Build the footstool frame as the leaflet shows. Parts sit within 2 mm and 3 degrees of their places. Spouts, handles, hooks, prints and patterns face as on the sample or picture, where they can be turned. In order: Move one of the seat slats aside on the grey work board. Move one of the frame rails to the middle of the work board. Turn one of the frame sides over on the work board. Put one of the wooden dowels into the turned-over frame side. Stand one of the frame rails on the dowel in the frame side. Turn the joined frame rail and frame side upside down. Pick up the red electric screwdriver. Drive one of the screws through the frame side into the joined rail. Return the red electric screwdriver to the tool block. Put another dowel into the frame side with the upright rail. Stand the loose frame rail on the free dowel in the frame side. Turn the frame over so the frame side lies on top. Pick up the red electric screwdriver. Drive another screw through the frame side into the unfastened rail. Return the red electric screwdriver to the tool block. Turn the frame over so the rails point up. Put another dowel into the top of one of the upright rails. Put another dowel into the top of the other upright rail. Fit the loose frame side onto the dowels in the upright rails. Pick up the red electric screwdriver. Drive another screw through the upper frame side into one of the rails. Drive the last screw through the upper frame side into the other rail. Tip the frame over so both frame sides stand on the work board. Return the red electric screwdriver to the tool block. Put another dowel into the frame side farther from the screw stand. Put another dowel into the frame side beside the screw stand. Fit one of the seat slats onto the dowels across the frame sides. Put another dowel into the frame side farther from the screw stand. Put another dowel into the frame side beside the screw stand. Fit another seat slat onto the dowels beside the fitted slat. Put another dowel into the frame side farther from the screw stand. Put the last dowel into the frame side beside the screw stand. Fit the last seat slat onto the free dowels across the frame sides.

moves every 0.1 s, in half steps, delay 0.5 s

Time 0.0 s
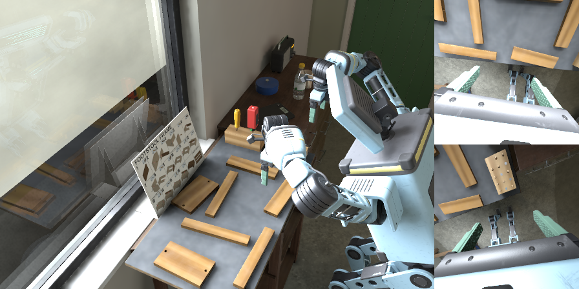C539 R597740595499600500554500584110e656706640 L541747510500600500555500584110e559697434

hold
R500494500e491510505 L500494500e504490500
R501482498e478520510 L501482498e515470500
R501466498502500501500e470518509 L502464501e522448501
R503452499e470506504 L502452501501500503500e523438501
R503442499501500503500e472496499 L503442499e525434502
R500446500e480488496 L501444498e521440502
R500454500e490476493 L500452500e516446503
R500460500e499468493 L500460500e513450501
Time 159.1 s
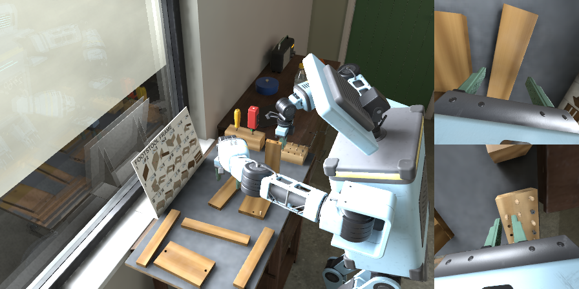C539 R565792607500600500544500590022e636714627 L501801553500600500415500553087e523726482

L502534501
L502530501
L500522500
L500512500
hold
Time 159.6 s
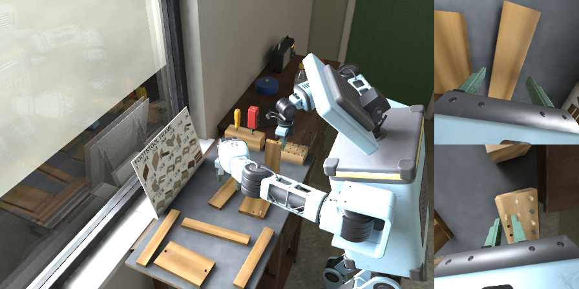C539 R565792607500600500544500590022e636714627 L501803553500600501417500555087e523728482

hold
L500500500501500498460
L500500500501500498460
L500500500500500500460
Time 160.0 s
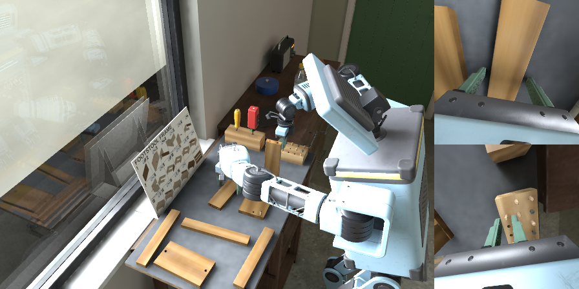C539 R565792607500600500544500590022e636714627 L502810553500600501417500555087e524732483

L502500501500500500460
L500500500500500500490
L500500500500500500490
L500500500500500500490
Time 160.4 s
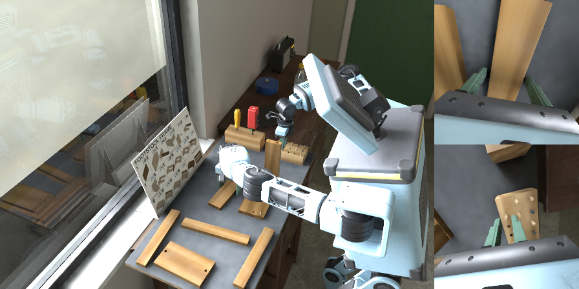C539 R565792607500600500544500590022e636714627 L502810553501600501417500555075e525732483

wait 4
R497492497497496503540 L500488500
R495486491491490505540 L500474500500502500500
R493480482485482509540 L501452498504508500500
R492480473477474512540 L502442494510520498500e469458465
R488478462470466518528 L505446489518536495500e460462446
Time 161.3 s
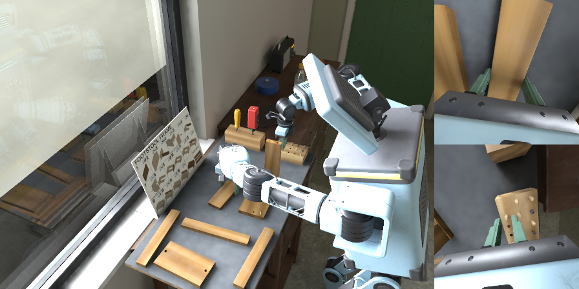C539 R565792607500600500544500590022e636714627 L502810553501600501417500555064e525732483

R485478459467460525500 L508460486526548491500e458478431
R484478456468458529500 L511472485529554493500
R484476456467460531500 L510474487531556498500
R484476456468460534500 L511480485532556501500
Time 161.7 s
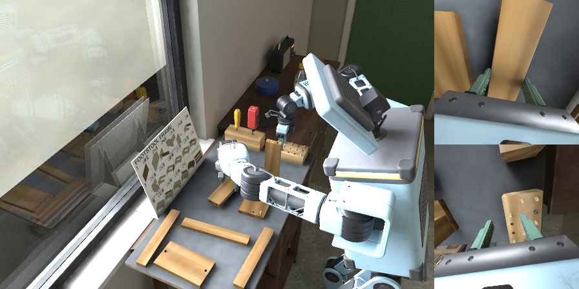C539 R564789604495600492535509593065e638714627 L502803553501600503419499559064e522729481

R483476458470462539500 L509482484534554502500
R483478458471464542500 L509484484535552504500
R485478459473466543500 L511484485536552507500e486520437
R485476459474468545500 L511484485536550512500
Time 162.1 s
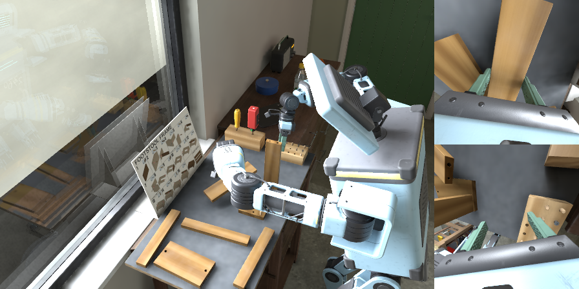C539 R560784595484593466502535594086e643716628 L504795550509597521445487583064e514723467

R485476459475472548500 L512482483537548514500
R485476459476474551500 L514482482539548515500
R485476459475476552500e501526498 L514478482542546518500
R485476459476480555500 L515476480543544521500
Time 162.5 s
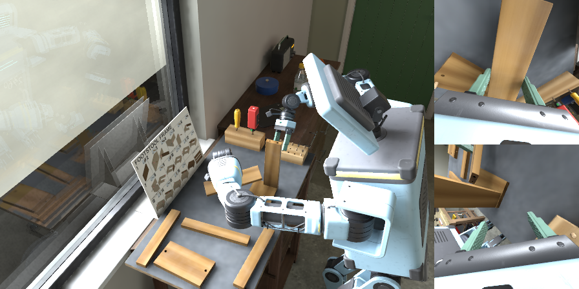C539 R557779586473575440465550579086e647720628 L506791547518590540482463591064e509727452

R485478459478482556500e496546494 L517476477542542523500
R487478459480486557500e498566488 L519474476544540524500
R487480459478490556500e498574484 L521470476545538526500
R487484464480494550500e495572481 L522468475546534529500
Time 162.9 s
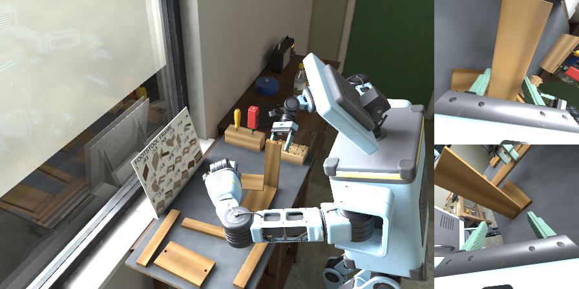C539 R554774577464551422433544560086e648726627 L508787543526578557519438576064e507733438

R488490468484496541500e494568478 L523466473546532529500
R491500474491498526500e495554481 L524466471548528530500
R495506482495500515500e497536488 L526466470549526532500
R498506490 L527462468548524534500
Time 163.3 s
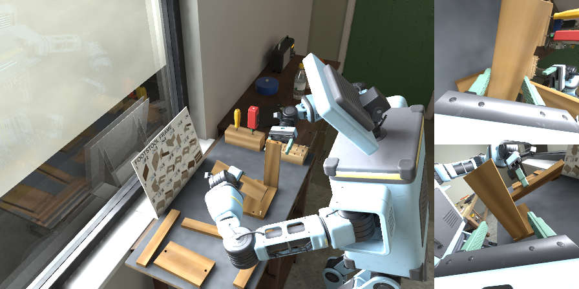C539 R551769568459521411413520545086e648736626 L512781538533562571550424543064e509741425

R500502496499500502500 L530460467548520536500
L530460467550516535500
L530466465552514536500
L529474464549512537500
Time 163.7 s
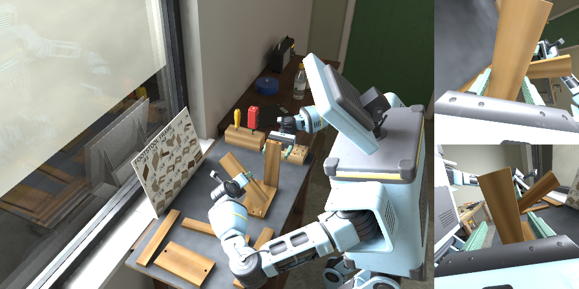C539 R548768562459502409409501541086e646750622 L517774532537543582572431503064e513749414

L528484466549508537500e550546470
L525504472543506532500e553550477
L521524476535502526500e553552488
L513532486521502516500e539540495
